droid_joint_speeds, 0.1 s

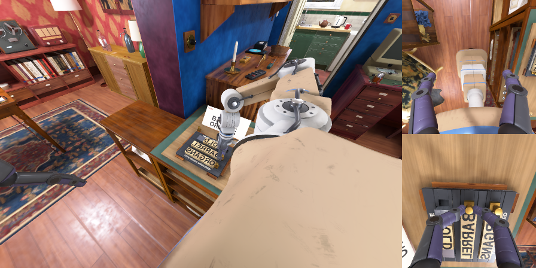R joints 84 94 -111 129 -67 -17 32, 181 -466 55, 1 0 -100, 2 100 0, 10, tips 0 -13 146, 0 13 146. L joints 132 -6 -102 83 -79 43 -91, 346 30 339, 0 0 -100, 0 -100 0, 126, tips 0 75 146, 0 -74 147. Torso joints 539. Base. Head -58 45. Camera 61 -72 610, 37 -60 -71, -85 -53 0

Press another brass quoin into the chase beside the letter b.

[0.00, 0.00, 0.00, 0.00, 0.00, 0.00, 0.00, 1.00, 0.000, 0.000, 0.000, 0.000, 0.000, 0.000, 0.00, 0.00, 0.00, 0.00, 0.00, 0.00, 0.00, 0.00, 0.000, 0.000, 0.000, 0.000, 0.000, 0.000, 0.000, 0.000, 0.000, 0.00, 0.00, 0.00]
